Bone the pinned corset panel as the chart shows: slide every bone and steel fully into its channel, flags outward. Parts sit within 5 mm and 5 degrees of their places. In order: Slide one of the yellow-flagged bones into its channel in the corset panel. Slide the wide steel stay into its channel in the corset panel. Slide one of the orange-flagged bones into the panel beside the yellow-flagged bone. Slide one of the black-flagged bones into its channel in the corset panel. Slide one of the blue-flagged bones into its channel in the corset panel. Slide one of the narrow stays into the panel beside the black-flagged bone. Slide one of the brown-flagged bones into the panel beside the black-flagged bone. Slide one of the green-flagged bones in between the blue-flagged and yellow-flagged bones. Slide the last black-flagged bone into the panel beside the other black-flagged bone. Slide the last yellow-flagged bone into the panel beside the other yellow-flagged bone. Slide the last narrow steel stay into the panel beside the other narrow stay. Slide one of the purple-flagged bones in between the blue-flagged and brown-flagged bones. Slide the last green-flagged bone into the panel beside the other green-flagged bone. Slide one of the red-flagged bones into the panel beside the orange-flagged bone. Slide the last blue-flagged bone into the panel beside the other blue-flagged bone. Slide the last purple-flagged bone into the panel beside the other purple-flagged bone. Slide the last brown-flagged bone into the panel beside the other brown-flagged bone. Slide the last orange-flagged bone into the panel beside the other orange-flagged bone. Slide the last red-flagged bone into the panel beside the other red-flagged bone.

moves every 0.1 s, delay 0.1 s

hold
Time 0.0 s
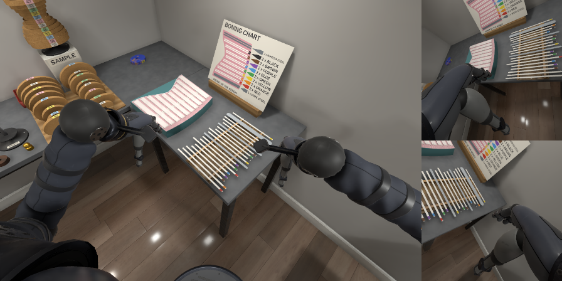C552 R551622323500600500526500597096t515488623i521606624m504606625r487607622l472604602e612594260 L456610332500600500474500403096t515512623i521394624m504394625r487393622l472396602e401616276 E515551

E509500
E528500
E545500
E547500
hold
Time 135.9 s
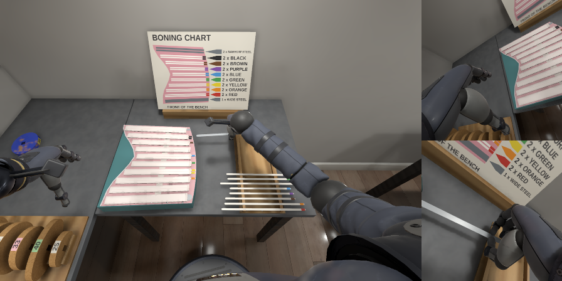C554 R519662378498600500505500600000t517536606i519555607m507544566r490541560l479541554e572618291 L414609302500600500521500402096t515512623i521394624m504394625r487393622l472396602e391615226 E487553

R498499503
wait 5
R501500500
hold
hold
R499501500499501500500
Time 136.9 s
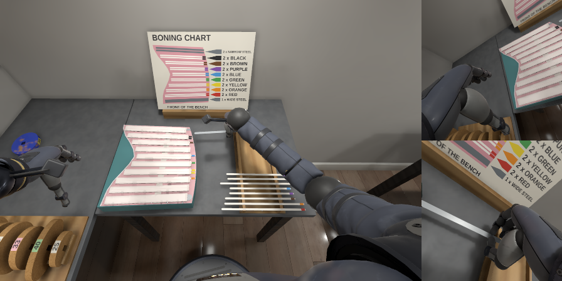C554 R518662380498600501505499600000t517536606i519555607m507544566r490541560l479541554e570617293 L414609302500600500521500402096t515512623i521394624m504394625r487393622l472396602e390615227 E487553

R493503500497505501500
R486504501496508502500
R485506501497505502500
R486507501
R487505501
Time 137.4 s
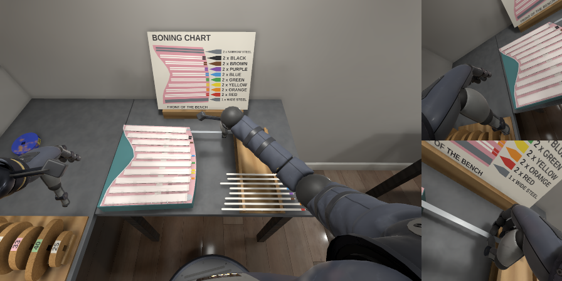C554 R513665380496600496513504599000t517536606i519555607m507544566r490541560l479541554e563617295 L414609302500600500521500402096t515512623i521394624m504394625r487393622l472396602e391615227 E487553

R484502501
R477500501
R467500501501500500500
R457500502503500499500e468494508
R450500502503500499500e462491509
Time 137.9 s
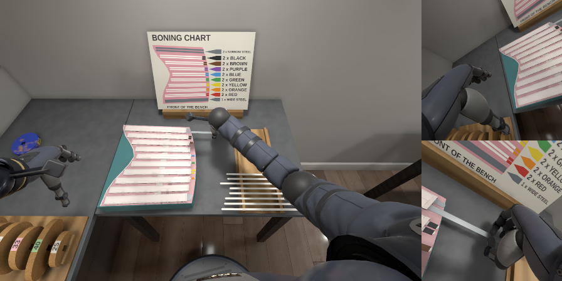C554 R501666381495600497513504599000t518536606i519555608m507544566r490541560l479541554e554617297 L414609302500600500521500402096t515512623i521394624m504394625r487393622l472396602e390615227 E487553

R455500502502500500500e464490507
R467500501
R483500501501500500500
hold
hold
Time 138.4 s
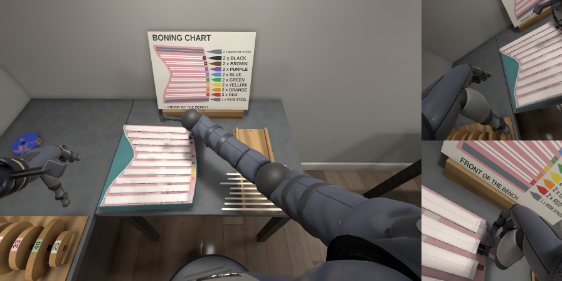C554 R482666382496600500513500599000t518536606i519555608m507544566r490541560l479541554e538612300 L414609302500600500521500402096t515512623i521394624m504394625r487393622l472396602e391615227 E487553

hold
Ri500498500
Rt500501500i500499500
Rt500499500i500501500
Rt500497500i500502499
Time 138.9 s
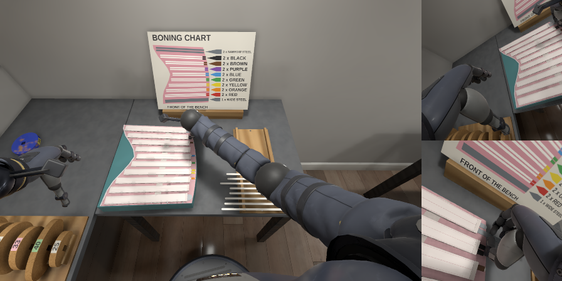C554 R482666382496600500513500599000t518536606i519555608m507544566r490541560l479541554e538612300 L414609302500600500521500402096t515512623i521394624m504394625r487393622l472396602e390615227 E487553

Rt500497500i500503500
Rt500499500i499504500m500500501r500500501l500500501
R501500500m500499504r500500502l500500502
R505499499m500500505r500498503
R510498499499500500500m500500502r500498503l500500502
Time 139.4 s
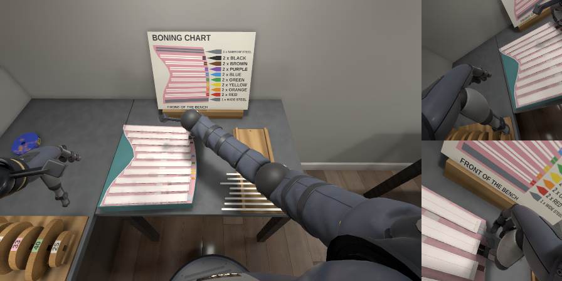C554 R482666382496600500513500599003t518534606i518560608m507544569r490541561l478541555e539613300 L414609302500600500521500402096t515512623i521394624m504394625r487393622l472396602e390615227 E487553

R524495499496499500500m500500502r500499503
R537493498492498499500m499500502l500500502
R545495495491497499500
R547498493492497500500m500500502r500501501
R548501492492498500500m500500502r500501501l501499502
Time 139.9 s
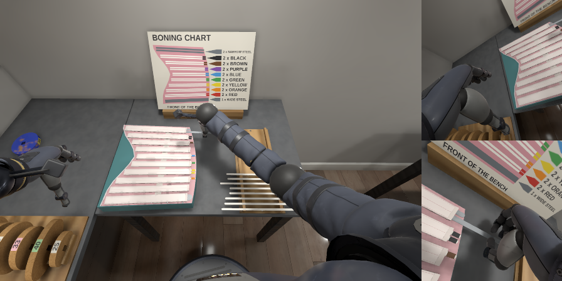C554 R497664380497600491510509599003t518534606i518560608m506544572r491540565l478541558e550614299 L414609302500600500521500402096t515512623i521394624m504394625r487393622l472396602e390615227 E487553

R547502491493498499500m500500502e536501496
R542502492494498499500l500499501
R533502494494498500500
R518505496
R503507499
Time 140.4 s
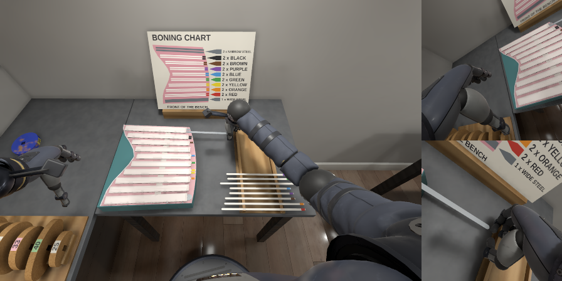C554 R520664376498598479506521598003t518534606i518560608m506543574r491540566l479539559e567615297 L414609302500600500521500402096t515512623i521394624m504394625r487393622l472396602e390615227 E487553

R491505500
R482501501
R468500502
R455499503
R447498503
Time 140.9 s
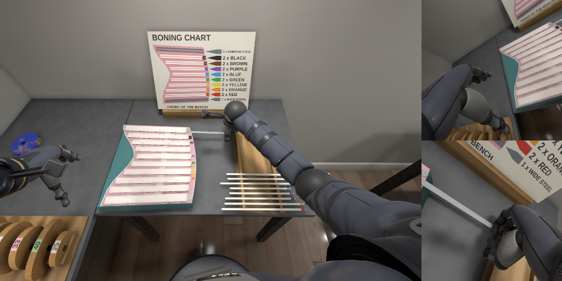C554 R511666376498597478506522597003t518534606i518560608m506543574r491540566l478539559e557615299 L414609302500600500521500402096t515512623i521394624m504394625r487393622l472396602e390615227 E487553

R445498503500500499500
R449498503
R456498502
R469498502
R481497503
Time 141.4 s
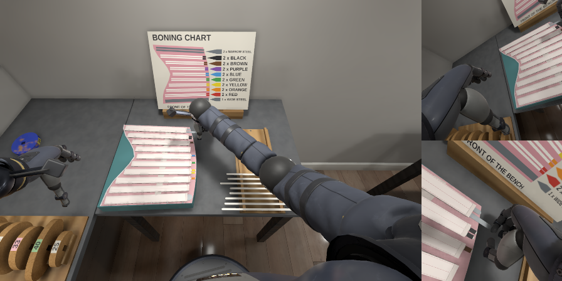C554 R486666378499597477506523597003t518534606i518560608m506543574r491540566l478539559e539609304 L414609302500600500521500402096t515512623i521394624m504394625r487393622l472396602e391615227 E487553

R490497503e494492505
R494499501e499494505
R495500500e500495504
R494500500e498496503
Re499497502
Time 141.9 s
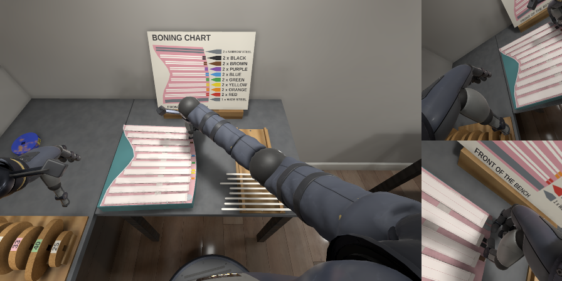C554 R480665379499597478506522597003t518534606i518560608m506543574r491540566l478539559e534605306 L414609302500600500521500402096t515512623i521394624m504394625r487393622l472396602e390615227 E487553

hold
hold
hold
R506497498501499500500t500501500i500499500
R515493494502499500500t500503499i500497499m500500498r499500498l501500498
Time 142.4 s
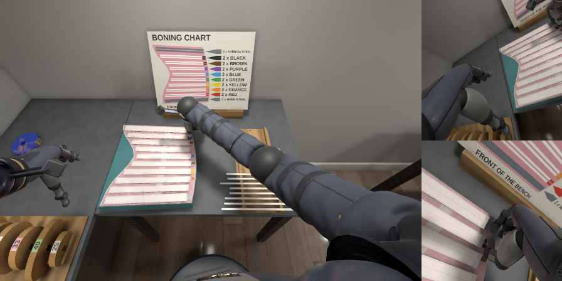C554 R479664379499598478506522597003t518534606i518560608m506543574r491540566l478539559e534604307 L414609302500600500521500402096t515512623i521394624m504394625r487393622l472396602e390615227 E487553

R530494486502499500500m500500497r499500497
R541497477502499500500m500500497r500500497l501500497
R546501471502499500500t500499501i500501501m500500502r500500502l500500502
R546503468502500500500m500500502r500500502l500500502
R546504468502500500500m500500502r500500502
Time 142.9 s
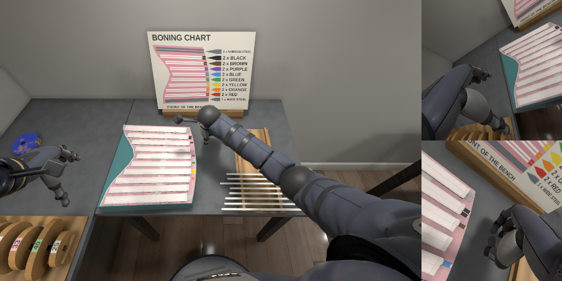C554 R497663368499598483504517598000t518536606i518558608m506543572r490540564l479539558e554615299 L414609302500600500521500402096t515512623i521394624m504394625r487393622l472396602e390615227 E487553

R546504468502499500500m500500502r500500501
R547503468e552503472
R546503468501499499500
R546504468502499499500
R545505469
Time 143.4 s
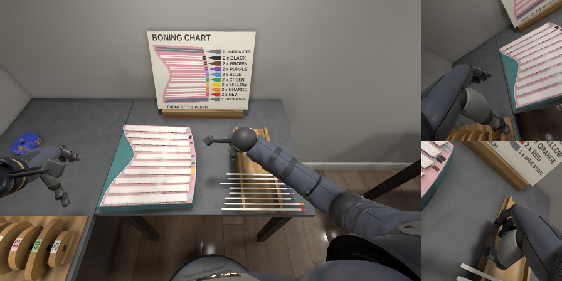C554 R522664350500599487503513599001t518535606i518559608m506543575r490540566l479539559e582619283 L414609302500600500521500402096t515512623i521394624m504394625r487393622l472396602e390615227 E487553

R544507470501499500500
R541509472501499500500
R531510478
R519509486
R508505494
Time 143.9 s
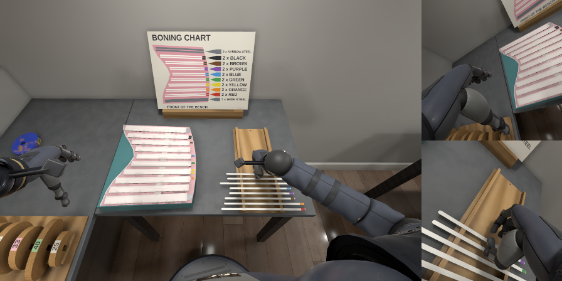C554 R542669336500599489502511599001t518535606i518559608m506543575r490540566l479539559e604612266 L414609302500600500521500402096t515512623i521394624m504394625r487393622l472396602e390615227 E487553

hold
R500500500
hold
R501501500
R501506500
R500510500501501500500
